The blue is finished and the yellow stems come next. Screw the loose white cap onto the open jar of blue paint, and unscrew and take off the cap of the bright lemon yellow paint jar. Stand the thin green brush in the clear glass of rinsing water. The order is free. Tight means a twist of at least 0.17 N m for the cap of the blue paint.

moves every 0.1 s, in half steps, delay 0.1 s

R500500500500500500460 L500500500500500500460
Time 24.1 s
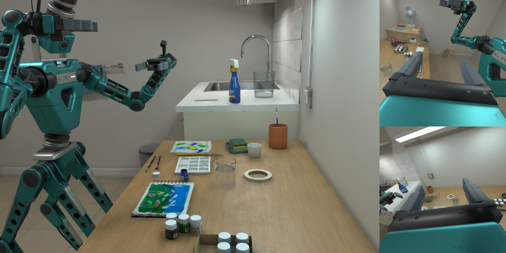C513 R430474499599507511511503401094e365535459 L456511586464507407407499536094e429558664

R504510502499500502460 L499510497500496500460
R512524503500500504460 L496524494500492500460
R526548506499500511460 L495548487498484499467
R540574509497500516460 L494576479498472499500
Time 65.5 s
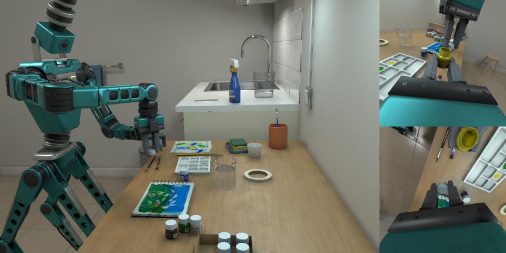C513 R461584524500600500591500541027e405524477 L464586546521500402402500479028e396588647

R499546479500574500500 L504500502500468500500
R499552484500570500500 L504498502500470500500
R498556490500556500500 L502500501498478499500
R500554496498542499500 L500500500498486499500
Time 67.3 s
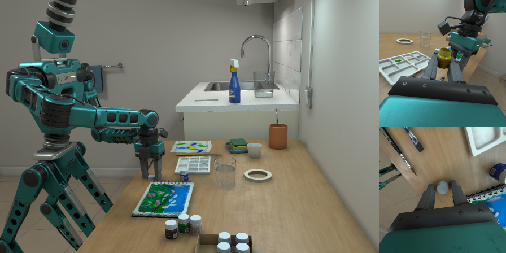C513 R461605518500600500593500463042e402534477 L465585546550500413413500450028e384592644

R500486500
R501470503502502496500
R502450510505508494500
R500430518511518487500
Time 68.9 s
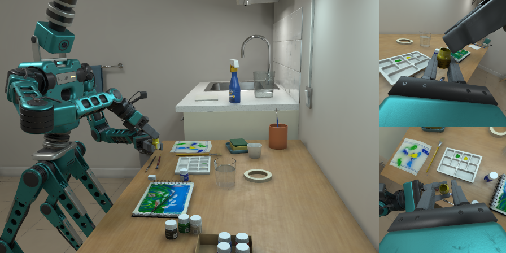C513 R463574549563572529543500410042e391535469 L465585546550500413413500450028e384592644

R509514504
R504506502
hold
hold
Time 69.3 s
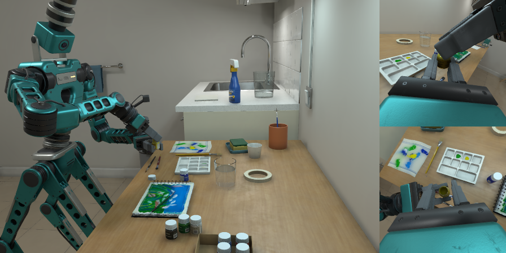C513 R465577550563572529542500409042e392537471 L465585546550500413413500450028e384592644

R500500500500500500478
hold
hold
hold
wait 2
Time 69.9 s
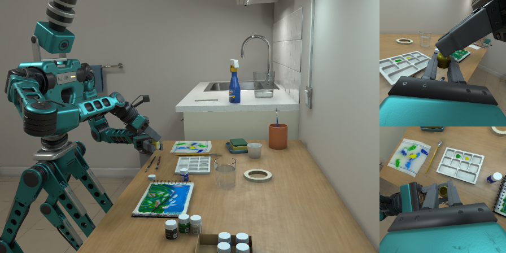C513 R465577550563572529542500409024e392537471 L465585546550500413413500450028e384592644

hold
hold
L500500500500500500518
hold
R500500500
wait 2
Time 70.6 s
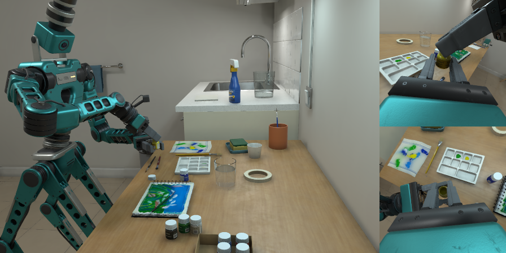C513 R465577550563572530542500409023e392537471 L465585546550500413413500450041e384592644

hold
L497500505
L491498513
R502500492499502502500 L483500530
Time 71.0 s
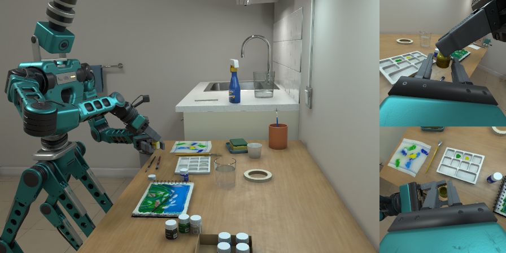C513 R465577550563572530542500409023e392537471 L464585547550500413413500450046e384592645

R503500477499508502500 L473500547
R506500452500516504500 L467500557
R511502423500526504500e474484481 L464500560
R514504398498534504500 L471500550
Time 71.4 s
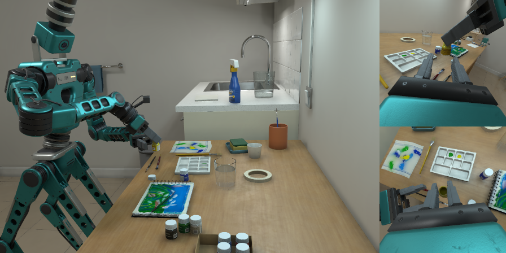C513 R466577542564574524534501406023e390536469 L458585558550500413413500450046e378592654

R516504385499538502500 L481500535
R516504381499540502500 L489498517
R517504379497540501500
R517504379498540499500e469488485 L499500502
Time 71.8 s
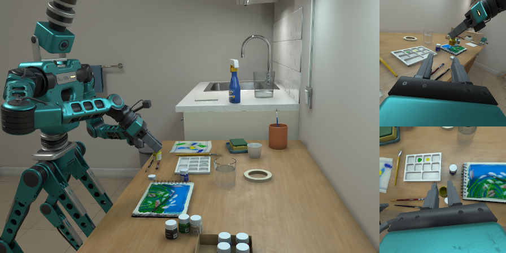C513 R470578516566575504505501400023e382533464 L454585564550500413413500450046e373591663

R515504378498540499500e473486487
R514504380498538499500e478488489
R514504380500538500500
R514504380500540500500
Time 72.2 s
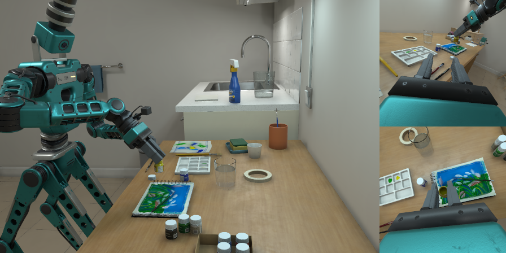C513 R473579489565574483475500403023e376531461 L454585564550500413413500450046e373591663

R513504379498540499500
R512504381498540499500
R512504381498540499500
R514506386498538499500
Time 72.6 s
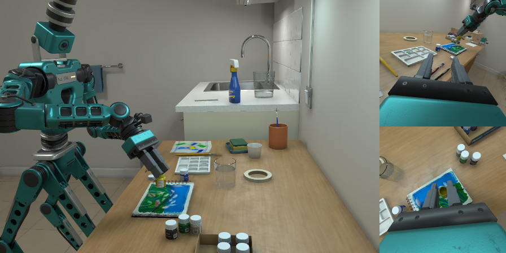C513 R476580462556574464446500416023e375531460 L454585564550500413413500450046e373591663

R513508393498536499500
R512518408496532498500e531504513
R514532431497524496500
R515542456497516496500
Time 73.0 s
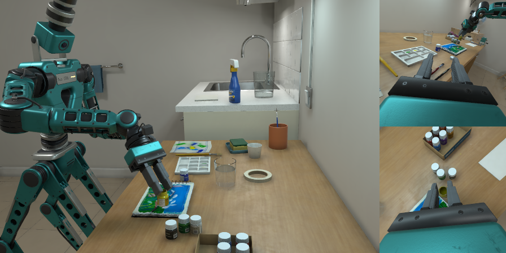C513 R479584440546573450426499432023e380532463 L454585564550500413413500450046e373591663

R512548475498510499500
R510544489498506499500
R507534495
R503522499
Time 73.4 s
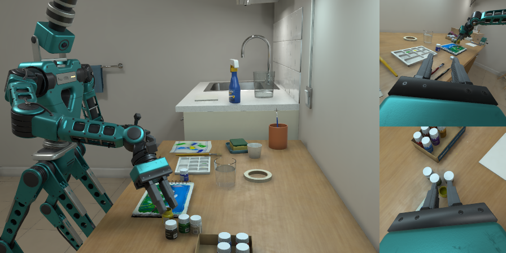C513 R482593434543572445421500438023e386537467 L454585564550500413413500450046e373591663

R502512501
hold
R500502500
hold
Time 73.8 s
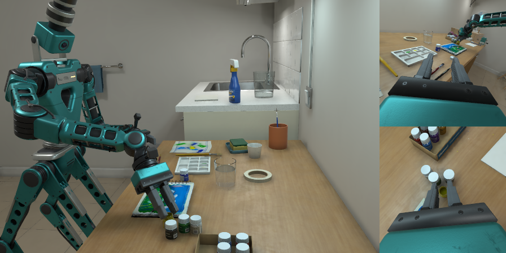C513 R482596434543572445422500438023e387538468 L454585564550500413413500450046e373591663

hold
R500500500500500500512
hold
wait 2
R499494502
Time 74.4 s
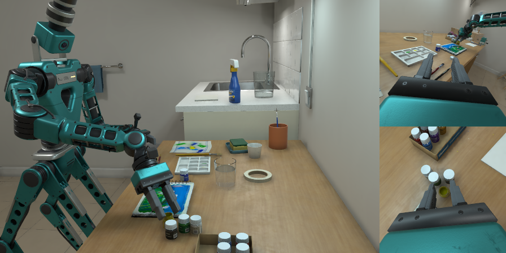C513 R482596434543572445422500438035e387538468 L454585564550500413413500450046e373591663

R496486505
R495472506
R492458512501496503500
R492454516500484509490
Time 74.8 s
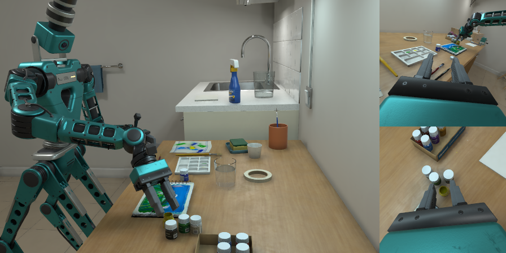C513 R481592435543572445422500438035e386537466 L454585564550500413413500450046e373591663

R491460518501466516500
R493468519503450526500
R492478521504436533500
R493484523502426537500
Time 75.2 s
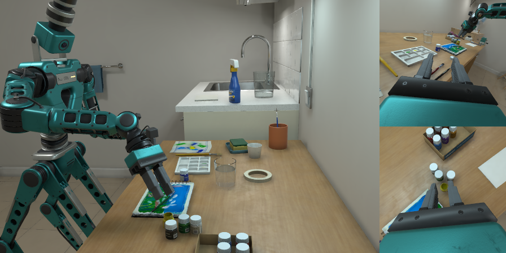C513 R479584439546578457439492421025e381531463 L454585564550500413413500450046e373591663

R491486522501424538500
R490488524503422535500
R488492525503422530500
R485498526504420524500
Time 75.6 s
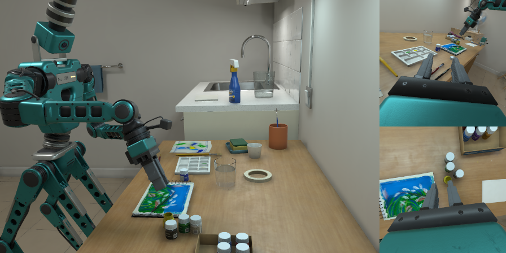C513 R477580444539591484496484401025e383528463 L454585564550500413413500450046e373591663

R485506531508418515500
R481510533513418511500
R481514533514418507500
R483518530512426503500
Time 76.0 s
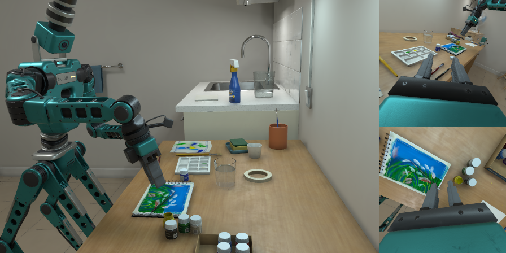C513 R474581450528595510555493417025e387528465 L454585564550500413413500450046e373591663

R484522523510440503500
R490522515508456502500
R496518507504474500500
R496512503
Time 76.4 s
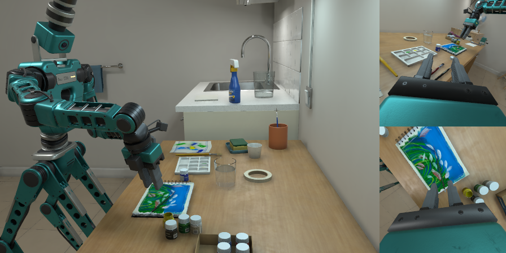C513 R470585456517594529587500451025e394530470 L454585564550500413413500450046e373591663

R497504501500498500500
hold
R503500499
hold
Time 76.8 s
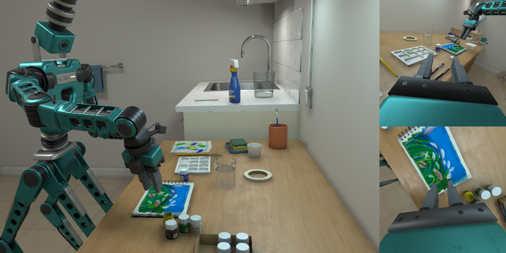C513 R470587456516594531589500455025e395530470 L454585564550500413413500450046e373591663

hold
hold
R499508502500500500494
R501518503
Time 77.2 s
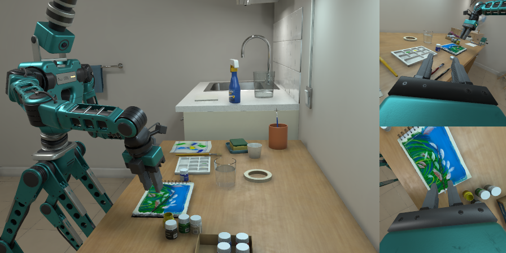C513 R470587456516594531589500455025e395530471 L454585564550500413413500450046e373591663

R503532504
R504542506
R504544506
R504538506500502500500
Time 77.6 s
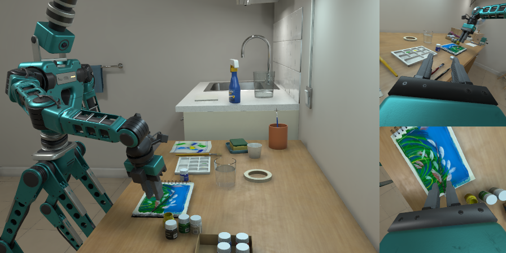C513 R471595457516594531589500455019e396533472 L454585564550500413413500450046e373591663

R503528504
R501522503
R500514500
R500508500
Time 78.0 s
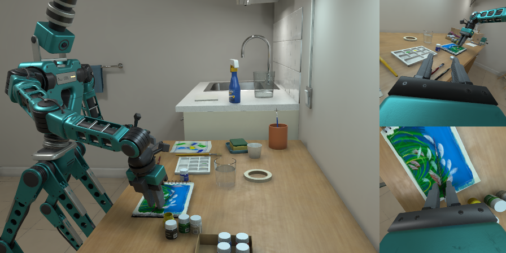C513 R471601458516594531589500454019e398536474 L454585564550500413413500450046e373591663

hold
hold
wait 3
R501500498500500500480
hold
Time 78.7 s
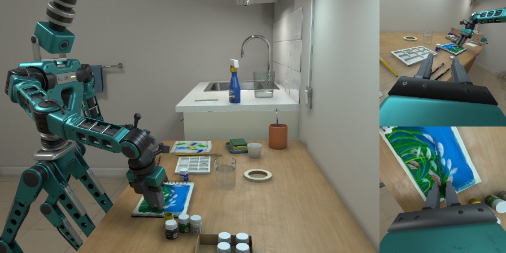C513 R471601458516594531589500454019e398536475 L454585564550500413413500450046e373591663

hold
hold
hold
hold
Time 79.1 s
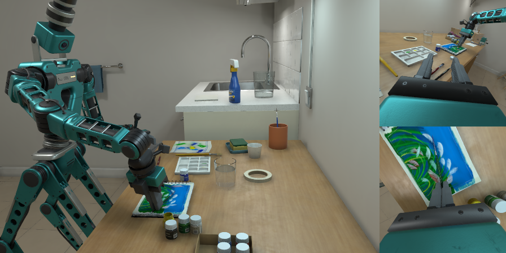C513 R471601458516594531589500454004e399536475 L454585564550500413413500450046e373591663

hold
hold
R500496500
R499488502
R505472503495496496500
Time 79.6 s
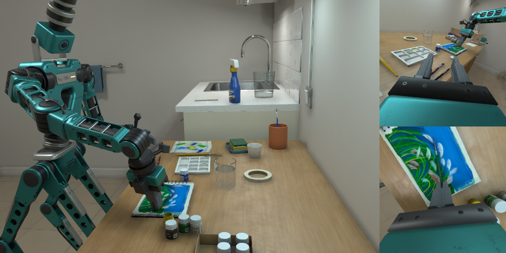C513 R471601458516594531589500454003e399536475 L454585564550500413413500450046e373591663

R513452504489488490500
R526436511482478482500
R541424516474470476500
R554420522467464473500
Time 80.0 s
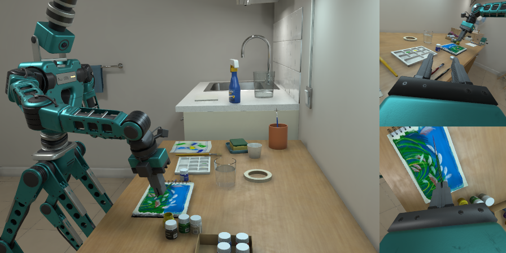C513 R476589460522595522593486466003e394532470 L454585564550500413413500450046e373591663

R565422527463462471500
R571426533460460472500
R578432536457460474500
R583438539453462477500
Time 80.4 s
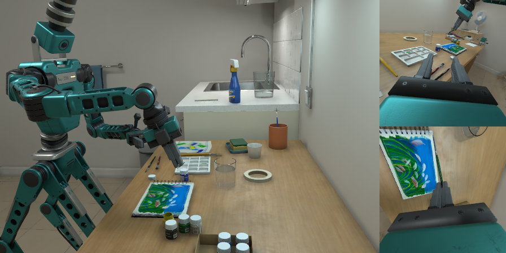C513 R490572466539592504592461503003e395526470 L454585564550500413413500450046e373591663

R585444540450464480500
R589450541448464483500
R591458542449464486500
R589466541448468488500
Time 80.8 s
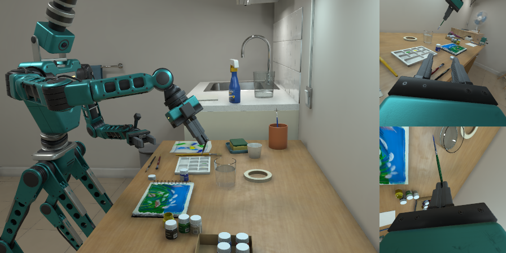C513 R510560475553583483579458544003e406521478 L454585564550500413413500450046e373591663

R585474540452474490500
R570482534461478492500
R547490523473486496500
R524498510484494497500
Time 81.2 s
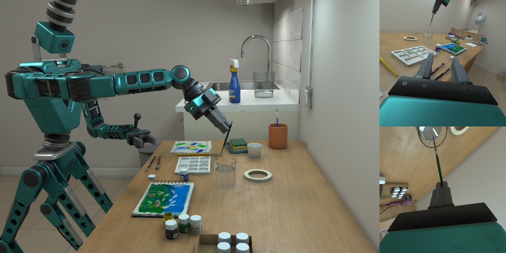C513 R527554484563571469566472570003e418518494 L454585564550500413413500450046e373591663

R509500504494498499500
R500502500
R499500497500500500500
hold
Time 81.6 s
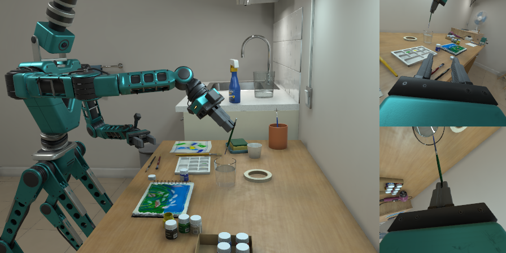C513 R529554485564569467564475573003e420518499 L454585564550500413413500450046e373591663

R499506502
R498514504
R498524504
R496538507
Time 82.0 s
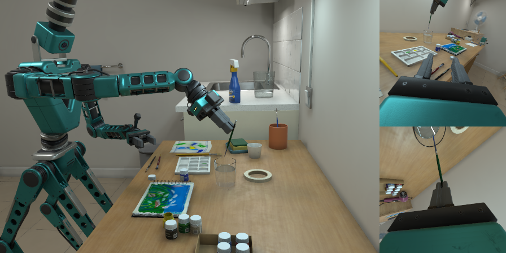C513 R529556485564569467564475573003e420519498 L454585564550500413413500450046e373591663

R495550511
R494556513
R494556513
R497556512
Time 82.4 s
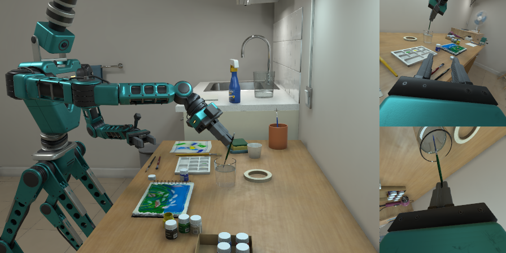C513 R527567487564569467564475573003e419524497 L454585564550500413413500450046e373591663

R498548508
R497538505
R499524502
R500516500
